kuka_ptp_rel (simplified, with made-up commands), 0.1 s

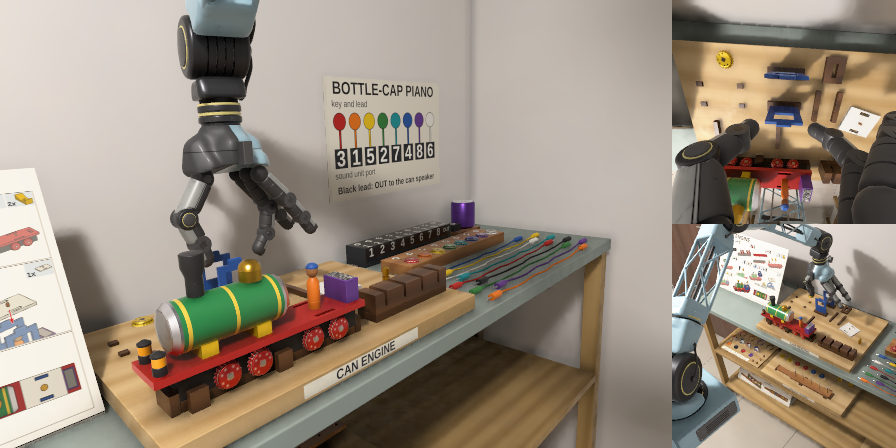R joints -26 57 -27 78 28 53 76, 848 148 132, 0 0 -100, 12 -99 0, 66, tips 0 -46 176, 30 125 157, 0 43 178, -30 124 157. Torso joints 595. Camera 229 402 280, 80 -57 -19, -59 -81 -6

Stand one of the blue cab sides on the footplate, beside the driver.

PTP_REL {A1 0.11, A2 0.32, A3 0.17, A4 0.05, A5 0.12, A6 -0.40, A7 -0.12}
GRIP(66.6)
